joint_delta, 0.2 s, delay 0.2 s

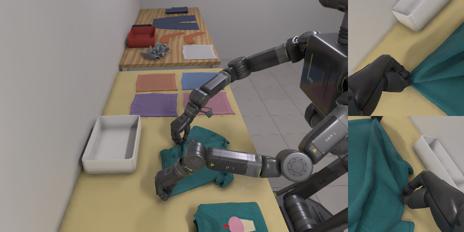R joints 64 22 -77 70 51 -48 23, 599 -56 17, 1 0 -100, 86 50 0, 0, tips 15 37 126, 22 52 126, 6 53 126, -13 47 121, -28 49 109. L joints 50 20 -29 55 34 -58 1, 665 248 21, 0 0 -100, -99 17 0, 0, tips 15 -40 125, 22 -53 127, 3 -48 125, -13 -47 122, -27 -49 109. Torso joints 301. Base. Camera 634 998 823, 0 -85 -53, -100 2 -3

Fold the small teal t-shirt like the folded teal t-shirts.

R508523513540490487519500t504543477i497477489m499488494r500500500l500501500 L497506506547482487535500t506461478i496526488m502510495r500500500l500499500 B500500500
